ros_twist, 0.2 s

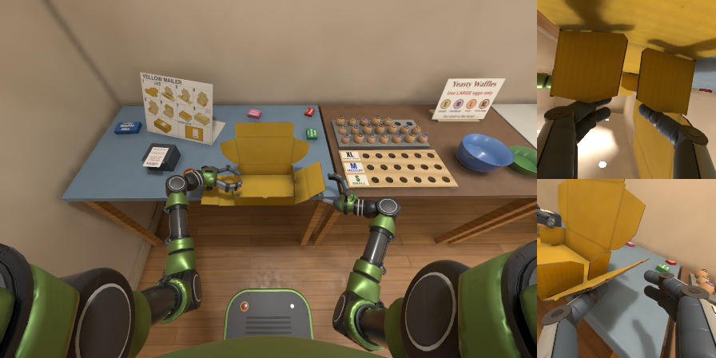R 547 -232 908, 84 52 -15, 53 -76 36, 48, tips 0 -33 145, 12 32 147, -12 32 147. L 576 124 900, 7 -96 -26, 99 10 -8, 37, tips 0 25 143, 12 -28 145, -12 -29 146. Base. Camera 104 -1 1574, 57 0 -82, 0 -100 0

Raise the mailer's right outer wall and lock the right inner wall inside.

right_twist: {linear: {x: 0.000, y: 0.000, z: 0.000}, angular: {x: 0.00, y: 0.00, z: 0.00}}
right_gripper: {position: 0.048}
right_thumb: {thumb_x: 0.000, thumb_y: 0.000, thumb_z: 0.000}
right_index: {index_x: 0.000, index_y: 0.000, index_z: 0.000}
right_middle: {middle_x: 0.000, middle_y: 0.000, middle_z: 0.000}
left_twist: {linear: {x: -0.003, y: 0.000, z: -0.008}, angular: {x: -0.02, y: 0.09, z: 0.02}}
left_gripper: {position: 0.017}
left_thumb: {thumb_x: 0.000, thumb_y: -0.025, thumb_z: -0.004}
left_index: {index_x: 0.000, index_y: 0.028, index_z: -0.005}
left_middle: {middle_x: 0.000, middle_y: 0.028, middle_z: -0.006}
cmd_vel: {linear: {x: 0.000, y: 0.000}, angular: {z: 0.00}}
